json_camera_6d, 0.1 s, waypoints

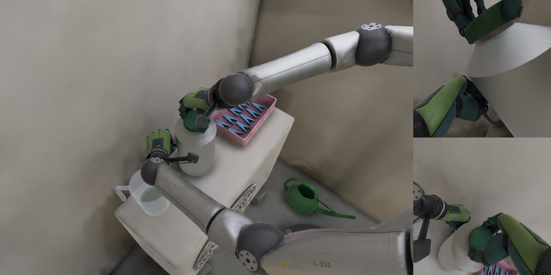R -32 -45 822, -2 54 84, -80 -51 31, 57, tips 25 15 125, 19 88 127, 1 87 125, -12 85 121, -26 83 111. L -121 27 947, 9 21 97, 20 95 -23, 0, tips 14 -37 124, 20 -49 124, 4 -55 124, -12 -50 122, -28 -52 109. Camera 908, 1 -54 -84
{"right": {"position": [-0.032, -0.045, 0.822], "rotation": [-0.600, 0.669, -0.439, -0.800, -0.515, 0.309], "gripper": 0.057, "thumb": [0.025, 0.015, 0.125], "index": [0.019, 0.088, 0.127], "middle": [0.001, 0.087, 0.125], "ring": [-0.012, 0.085, 0.121], "little": [-0.026, 0.083, 0.111]}, "left": {"position": [-0.121, 0.027, 0.947], "rotation": [0.976, -0.213, -0.045, 0.197, 0.954, -0.227], "gripper": 0.000, "thumb": [0.014, -0.037, 0.124], "index": [0.020, -0.049, 0.124], "middle": [0.004, -0.055, 0.124], "ring": [-0.012, -0.050, 0.122], "little": [-0.028, -0.052, 0.109]}}

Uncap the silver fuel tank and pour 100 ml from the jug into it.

{"right": {"position": [-0.028, -0.040, 0.821], "rotation": [-0.290, 0.801, -0.523, -0.957, -0.251, 0.146], "gripper": 0.041, "thumb": [0.011, 0.042, 0.118], "index": [0.021, 0.077, 0.127], "middle": [0.006, 0.066, 0.121], "ring": [-0.012, 0.085, 0.121], "little": [-0.028, 0.088, 0.110]}, "left": {"position": [-0.121, 0.023, 0.947], "rotation": [0.975, -0.218, -0.043, 0.204, 0.954, -0.222], "gripper": 0.001, "thumb": [0.016, -0.042, 0.123], "index": [0.021, -0.049, 0.124], "middle": [0.004, -0.057, 0.124], "ring": [-0.012, -0.050, 0.122], "little": [-0.028, -0.052, 0.109]}}
